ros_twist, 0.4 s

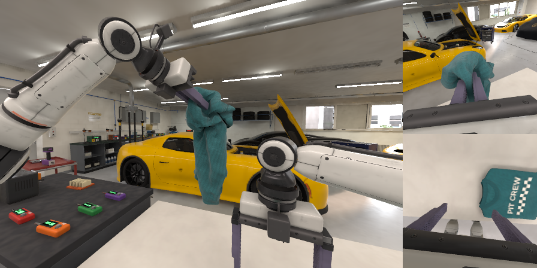R 441 3 271, 0 0 -100, 0 -100 0, 128. L 564 209 648, 91 -24 -34, -25 -97 0, 15. Base. Head 23 3. Camera 155 38 579, 92 39 -5, 39 -92 0

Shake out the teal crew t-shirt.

right_twist: {linear: {x: 0.000, y: 0.000, z: 0.000}, angular: {x: 0.00, y: 0.00, z: 0.00}}
right_gripper: {position: 0.128}
left_twist: {linear: {x: -0.007, y: 0.001, z: 0.064}, angular: {x: 0.08, y: 0.29, z: -0.02}}
left_gripper: {position: 0.008}
cmd_vel: {linear: {x: 0.000, y: 0.000}, angular: {z: 0.000}}
head: {pan: 0.00, tilt: 0.00}
